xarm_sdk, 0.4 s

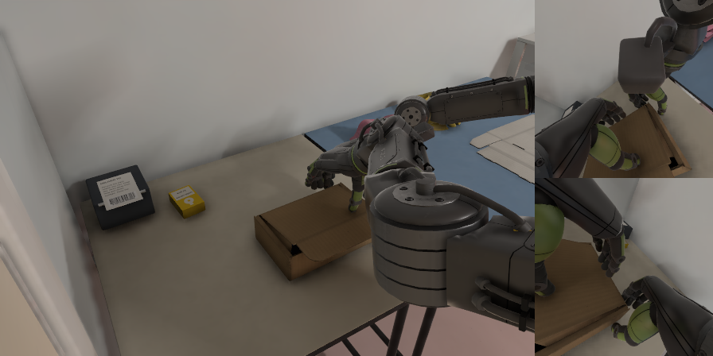R 657 -144 49, -2 25 -97, 93 36 7, 40, tips 15 19 124, 21 74 125, 4 75 125, -12 75 122, -28 77 110. L 616 -69 105, 10 -2 -99, -96 25 -11, 69, tips 15 -5 125, 21 -89 125, 4 -89 125, -12 -90 122, -28 -91 108. Base. Camera 273 494 616, 56 -59 -59, -74 -67 -3
right.set_servo_cartesian([656.6, -143.6, 49.1, 175.7, -13.8, 112.3])
right.set_gripper_position(355)
right.move_thumb(14.6, 19.3, 124.0)
right.move_index(20.9, 73.9, 125.2)
right.move_middle(3.9, 74.8, 125.4)
right.move_ring(-12.4, 75.1, 121.7)
right.move_little(-27.7, 77.2, 109.6)
left.set_servo_cartesian([616.5, -68.6, 105.4, -173.9, 0.3, -104.6])
left.set_gripper_position(612)
left.move_thumb(15.1, -5.2, 124.9)
left.move_index(21.0, -89.4, 125.4)
left.move_middle(3.7, -89.3, 125.2)
left.move_ring(-12.3, -89.8, 121.5)
left.move_little(-27.8, -91.3, 108.3)
base.move(0.0, 0.0, 0.0)

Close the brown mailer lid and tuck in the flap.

right.set_servo_cartesian([656.8, -143.9, 49.0, 175.7, -13.8, 112.3])
right.set_gripper_position(356)
right.move_thumb(14.7, 19.2, 124.0)
right.move_index(20.8, 74.2, 125.2)
right.move_middle(3.9, 74.9, 125.4)
right.move_ring(-12.4, 75.2, 121.7)
right.move_little(-27.8, 77.4, 109.6)
left.set_servo_cartesian([607.6, -65.1, 99.7, -182.8, -1.3, -106.0])
left.set_gripper_position(683)
left.move_thumb(15.1, 0.2, 123.7)
left.move_index(21.0, -92.3, 125.4)
left.move_middle(3.7, -92.3, 125.2)
left.move_ring(-12.3, -92.7, 121.5)
left.move_little(-27.8, -94.3, 107.3)
